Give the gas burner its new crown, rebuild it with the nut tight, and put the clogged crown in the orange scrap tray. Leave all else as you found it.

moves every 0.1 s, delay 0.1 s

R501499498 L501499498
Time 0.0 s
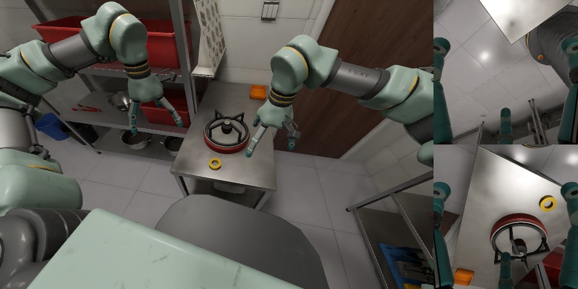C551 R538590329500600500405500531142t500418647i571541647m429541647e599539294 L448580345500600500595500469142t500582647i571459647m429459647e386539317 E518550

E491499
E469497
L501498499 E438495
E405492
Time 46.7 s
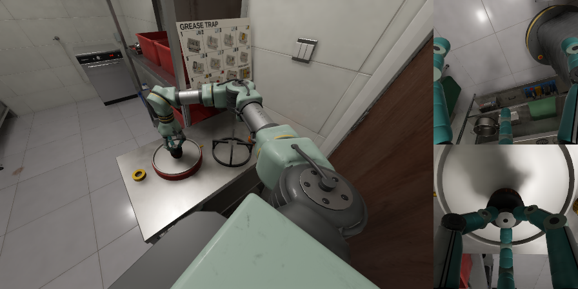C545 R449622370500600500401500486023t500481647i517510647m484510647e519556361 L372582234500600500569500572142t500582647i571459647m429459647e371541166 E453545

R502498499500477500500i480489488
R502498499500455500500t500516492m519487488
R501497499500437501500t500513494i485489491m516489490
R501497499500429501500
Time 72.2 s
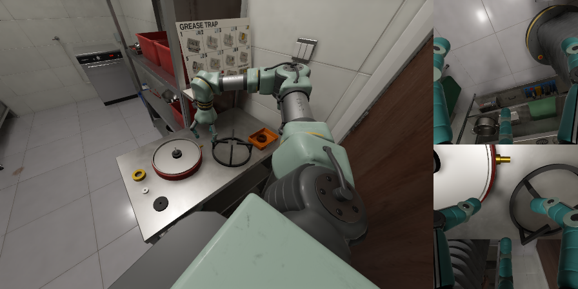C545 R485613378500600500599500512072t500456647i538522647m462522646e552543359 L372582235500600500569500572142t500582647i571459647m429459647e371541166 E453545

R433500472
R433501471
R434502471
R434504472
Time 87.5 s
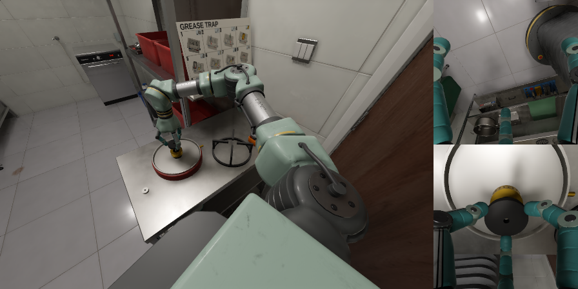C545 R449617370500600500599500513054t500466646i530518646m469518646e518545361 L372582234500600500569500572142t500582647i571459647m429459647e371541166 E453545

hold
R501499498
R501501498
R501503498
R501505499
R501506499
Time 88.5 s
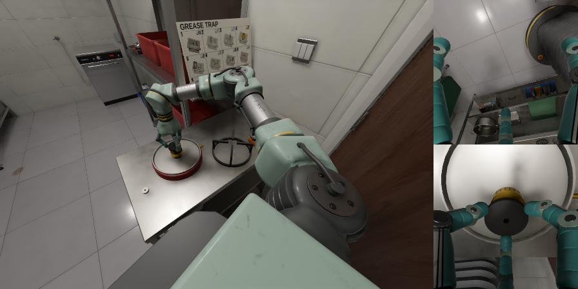C545 R449621370500600500599500512054t500466646i530518646m469518646e517547361 L372582234500600500569500572142t500582647i571459647m429459647e371541166 E453545

R501510500
R501510499
R501509499
R501506499
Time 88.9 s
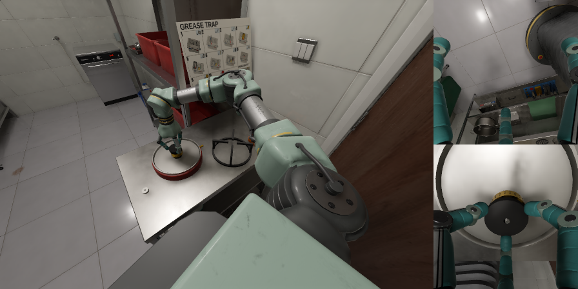C545 R449624370500600500599500512054t500466646i530518646m469518646e517549361 L372582234500600500569500572142t500582647i571459647m429459647e371541166 E453545

hold
hold
hold
Rt500509498i488493497m512492497
Rt500503499i496498499m504497499
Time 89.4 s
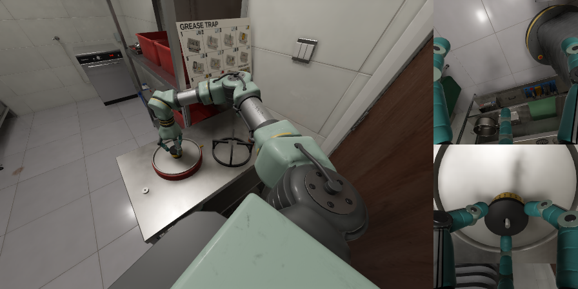C545 R448626370500600500599500512054t500466646i530518646m469518646e517550361 L372582234500600500569500572142t500582647i571459647m429459647e371541166 E453545

Rt500499500i501500500m499500500
R501496499t500498500i502501500m498501500
R501486499t500497500i503502500m497502500
R501475499t500502500i498499500m502498500
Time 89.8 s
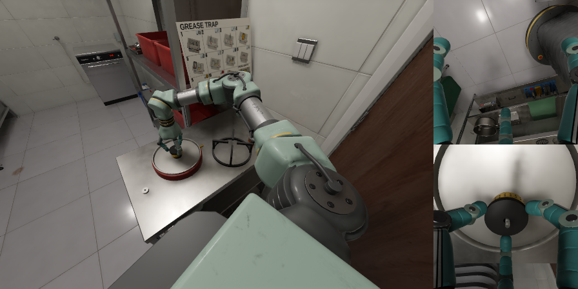C545 R448626370500600500599500512059t500464646i532519646m467519646e517550361 L372582234500600500569500572142t500582647i571459647m429459647e371541166 E453545

R500468497500495500500t500508498i491495498m509494498
R497469492500487500500t500513497i484491496m516491496
R489478479500471500500t500503501i497498501m503498501
R480488466500454500500t500498502
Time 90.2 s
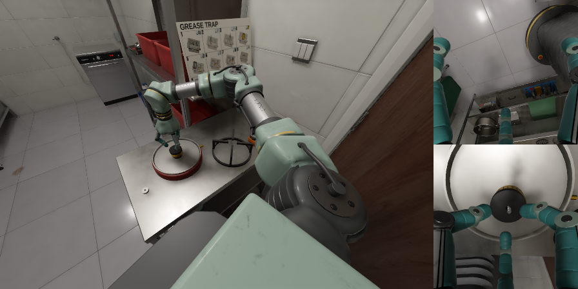C545 R448617369500600500598500520038t500473644i523513644m477513644e517545361 L372582234500600500569500572142t500582647i571459647m429459647e371541166 E453545

R473499455500440500500t500501500i498499500m502499500
R470506448500432500500t500499500i501500500m499501500
R469512445500429500500t500505499i494496498m506497498
R468516445500427500500t500508497i490494496m510494496
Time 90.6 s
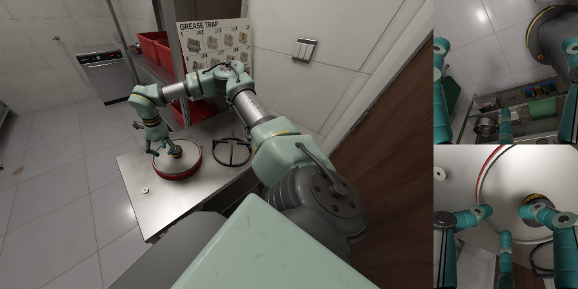C545 R439617355500600500566500575040t500471646i524514645m476514645e510542359 L372582235500600500569500572142t500582647i571459647m429459647e371541166 E453545

R469520446500426500500t500512496i485492494m515491494
R470523447500426500500t500496502i505503503m495503503
R472528450500427500500
R474532454500429500500i511506504m489506504
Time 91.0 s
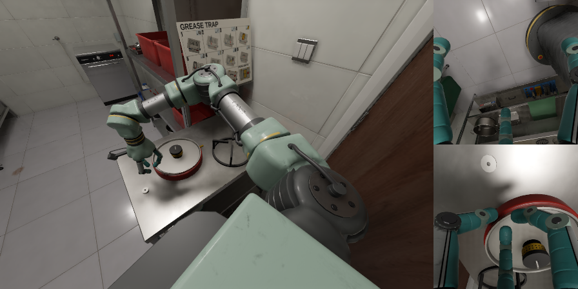C545 R428625336500600501482500598033t500474646i520512646m479512646e493544353 L372582235500600500569500572142t500582647i571459647m429459647e371541166 E453545

R480532465499439500500
R487530476499451500500
R494520488499469501500
hold
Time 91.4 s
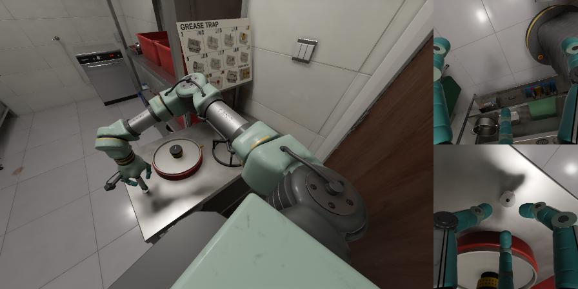C545 R422634327501600500433500574042t500471647i525514646m475514646e485548349 L372582235500600500569500572142t500582647i571459647m429459647e371541166 E453545

R501503498500494501500
hold
hold
hold
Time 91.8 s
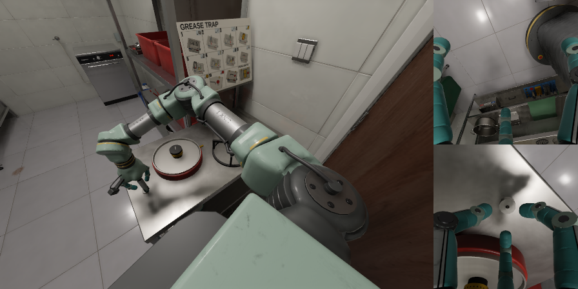C545 R422636326500600500426500568042t500471647i525514646m475514646e483549348 L372582235500600500569500572142t500582647i571459647m429459647e371541166 E453545

R500507500
R498515500
R499521500
R499522500
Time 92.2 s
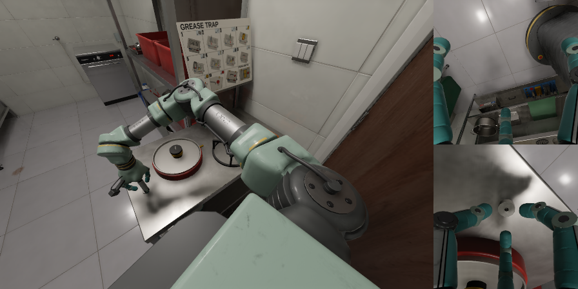C545 R421640326500600500426500568042t500471647i525514646m475514646e482552347 L372582235500600500569500572142t500582647i571459647m429459647e371541166 E453545

R501519500
R501515500500499500500t500505499i497498500m503498500
R502509500t500506499i496498500m504498500
R501504500500500500500t500505500
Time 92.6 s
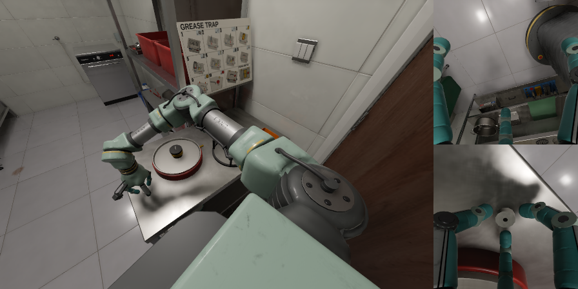C545 R421645326500600500426500567038t500474646i524513646m476514646e482555347 L372582235500600500569500572142t500582647i571459647m429459647e371541166 E453545

Rt500504500i496498500m504498500
Rt500504500i496498500m504498500
Rt500504500m504498500
Rt500504500i496498500m504498500
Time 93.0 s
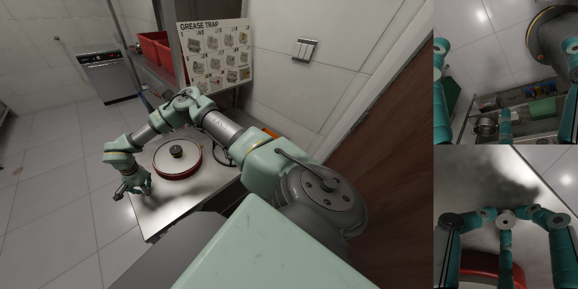C545 R421646326500600500426500568027t500480646i519511646m481511646e481556347 L372582235500600500569500572142t500582647i571459647m429459647e371541166 E453545

Rt500504500i496498500m504498500
Rt500499500i496498500m499500500
Rt500503499i496497498m505497498
Rt500510495i489493493m513492493
Rt500515493i484491490m519490490
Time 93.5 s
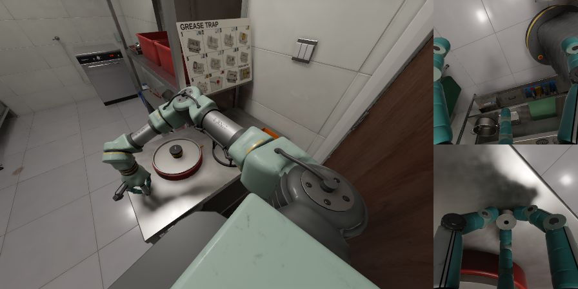C545 R421646326500600500426500568024t500480647i517510647m481510647e481556347 L372582235500600500569500572142t500582647i571459647m429459647e371541166 E453545

Rt500511495i487494494m514492493
Ri488495494
hold
R502499500
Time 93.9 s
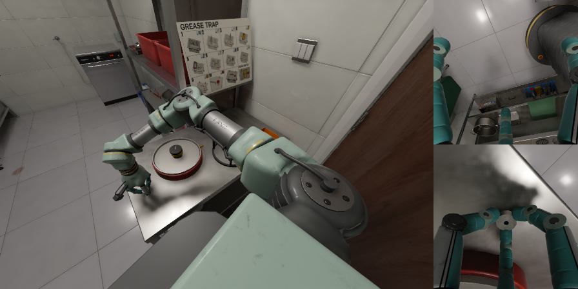C545 R421646326500600500426500568021t500482646i516509646m483510646e481556347 L372582235500600500569500572142t500582647i571459647m429459647e371541166 E453545

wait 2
R502491500
R503483500
R503473503m514491492
R506466507500501501500
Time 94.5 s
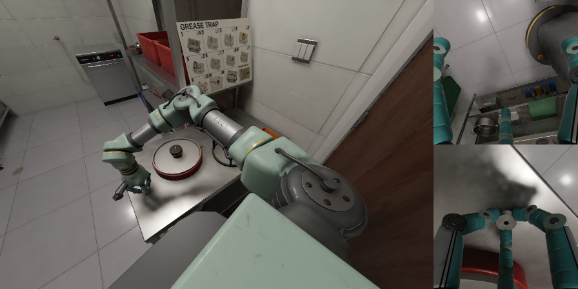C545 R421644326500600500426500568021t500482646i516509646m483510646e482555347 L372582235500600500569500572142t500582647i571459647m429459647e371541166 E453545

R512459517500502500500
R519455527500503500500
R525455537500504500500
R530458543500504500500
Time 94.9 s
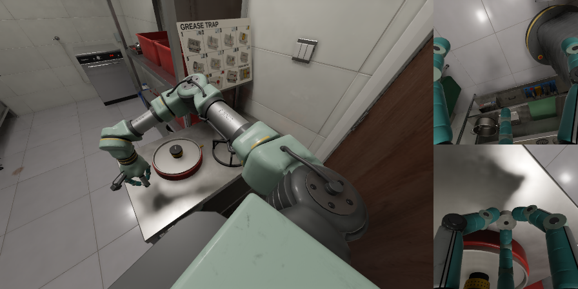C545 R424633331500600500427500569021t500482646i516509646m483510646e487547350 L372582235500600500569500572142t500582647i571459647m429459647e371541166 E453545

R533463547500504500500
R535468550500504500500
R536473552500504500500i487496494m513490493
R536477554500504500500
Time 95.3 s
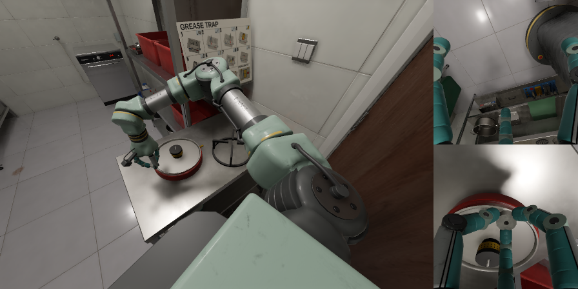C545 R433621345500600500430500572021t500482646i516509646m483510646e500539355 L372582235500600500569500572142t500582647i571459647m429459647e371541166 E453545

R536482553500504500500
R534488550
R529497541500503499500t500511495i487494494m515491492
R521504530
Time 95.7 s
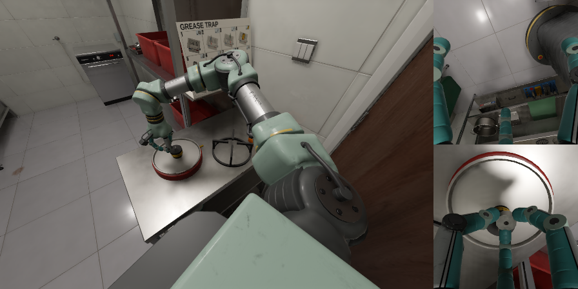C545 R444615362499600500434500575021t500482646i515510646m482509646e513536358 L372582234500600500569500572142t500582647i571459647m429459647e371541166 E453545

R513506517i487493493m516490491
Ri486493493m517490491
Rt500512495
Rt500512494m517490490
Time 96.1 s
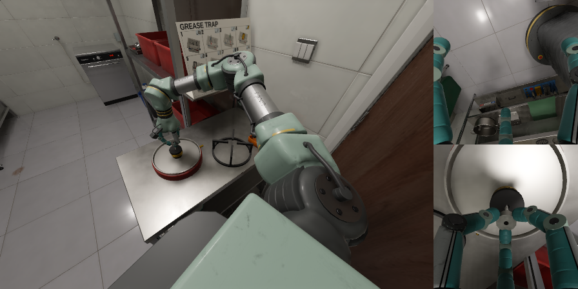C545 R449616370500600499435501576021t500482646i515509646m482509646e516537359 L372582234500600500569500572142t500582647i571459647m429459647e371541166 E453545

Ri485493492m518489490
Rt500513494
Ri484492492m519488489
R500500499i484492491
R500502499i483492491
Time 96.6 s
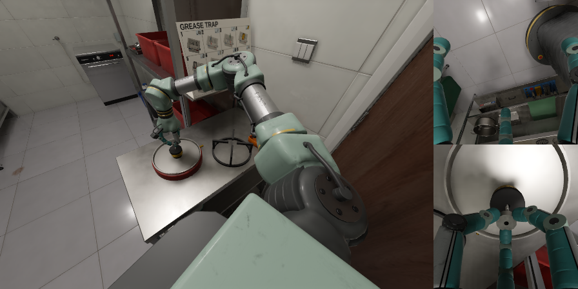C545 R449616370500600500435500576021t500483646i515509646m483510646e516537359 L372582234500600500569500572142t500582647i571459647m429459647e371541166 E453545

R500503499t500514493m520488488
R500504499
R501505499
R501507499
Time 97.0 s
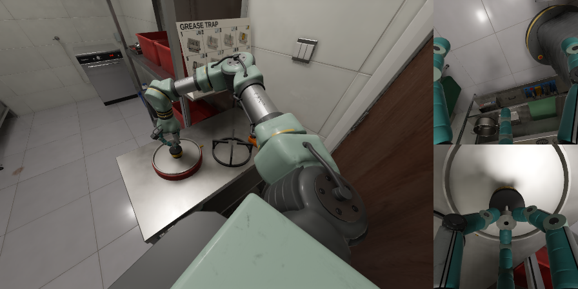C545 R449618370501600500435501576021t500483646i515509645m483510646e516538359 L372582234500600500569500572142t500582647i571459647m429459647e371541166 E453545

R501508499
R501509499
R501509500
R501508500
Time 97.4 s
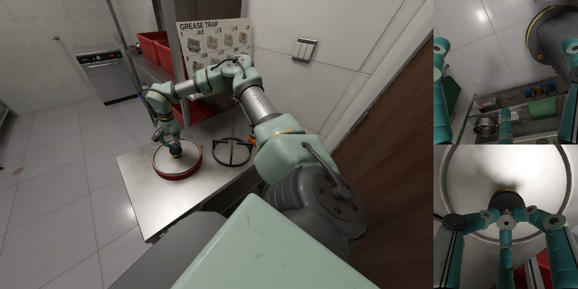C545 R449620370501600500435501576021t500483646i515509645m483510646e516539360 L372582234500600500569500572142t500582647i571459647m429459647e371541166 E453545

hold
R501502499
R501500499
hold
